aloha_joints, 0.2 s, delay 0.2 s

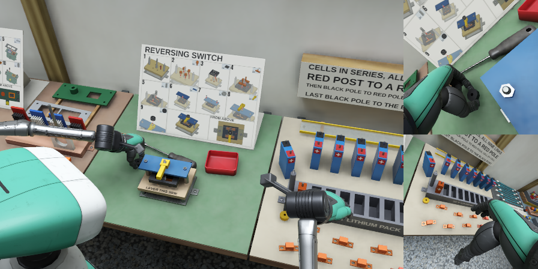R joints 74 66 -40 109 -113 89 -147, 535 -308 1069, 0 0 -100, 100 0 0, 96, tips 15 -12 123, 21 106 124, 4 106 125, -13 107 122, -28 104 102. L joints 115 75 -122 119 49 -60 77, 503 321 865, 0 -1 -100, -95 -32 1, 11, tips 15 -28 124, 15 -64 126, 6 -45 62, -10 -43 56, -22 -42 51. Torso joints 225. Base. Camera -41 -550 1926, 50 52 -69, 68 -73 -5
[2.007, 1.315, -2.135, 2.078, 0.848, -1.048, 1.348, 0.12, 0.015, -0.028, 0.124, 0.015, -0.064, 0.126, 0.006, -0.045, 0.062, -0.010, -0.043, 0.056, -0.022, -0.042, 0.051, 1.291, 1.144, -0.699, 1.898, -1.973, 1.547, -2.565, 1.00, 0.015, -0.012, 0.123, 0.021, 0.106, 0.124, 0.004, 0.106, 0.125, -0.013, 0.107, 0.122, -0.028, 0.104, 0.102, 0.225, 0.000, 0.000, 0.000]

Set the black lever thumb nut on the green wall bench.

[2.006, 1.314, -2.135, 2.076, 0.849, -1.048, 1.348, 0.14, 0.015, -0.027, 0.124, 0.015, -0.065, 0.126, 0.006, -0.045, 0.063, -0.010, -0.043, 0.056, -0.021, -0.042, 0.051, 1.291, 1.144, -0.699, 1.897, -1.974, 1.547, -2.566, 1.00, 0.015, -0.012, 0.123, 0.021, 0.106, 0.124, 0.004, 0.106, 0.125, -0.013, 0.107, 0.122, -0.028, 0.104, 0.102, 0.225, 0.000, 0.000, 0.000]
